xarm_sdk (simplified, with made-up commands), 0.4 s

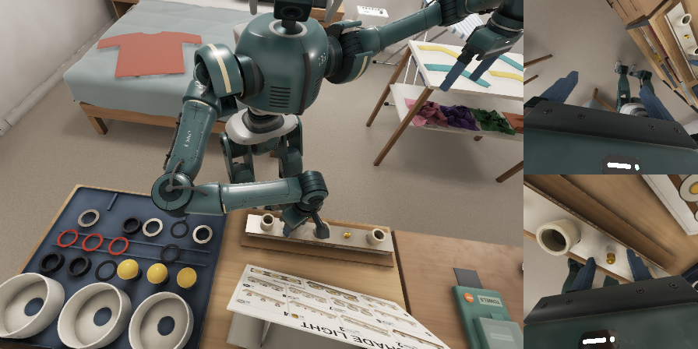R 406 -133 65, 1 -2 -100, 20 -98 2, 56. L 350 332 401, 0 0 -100, 0 -100 0, 110. Base. Camera 609 -397 736, -50 31 -81, 45 89 7
right.set_servo_cartesian([406.0, -132.9, 64.8, 179.0, -0.1, 11.4])
right.set_gripper_position(430)
left.set_servo_cartesian([350.4, 331.6, 401.4, 180.0, 0.0, 0.1])
left.set_gripper_position(850)
base.move(0.0, 0.0, 0.0)

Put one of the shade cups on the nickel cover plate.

right.set_servo_cartesian([406.1, -132.9, 64.7, 179.0, -0.1, 11.3])
right.set_gripper_position(523)
left.set_servo_cartesian([350.5, 331.6, 401.2, 180.0, 0.0, 0.1])
